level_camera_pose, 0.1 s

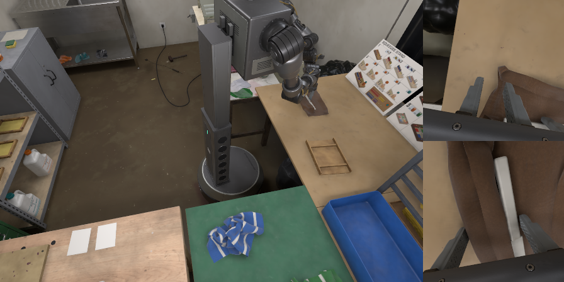R 577 1008 1171, 3 100 -7, 99 -2 13, 79. L 653 956 1309, 38 92 5, 12 0 -99, 32. Base. Camera 1864, -3 77 63, 100 4 0
R644752543503600493599498513079 L663739577538592505512500401032 B500500500

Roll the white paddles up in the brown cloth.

R644752543503600493599498513076
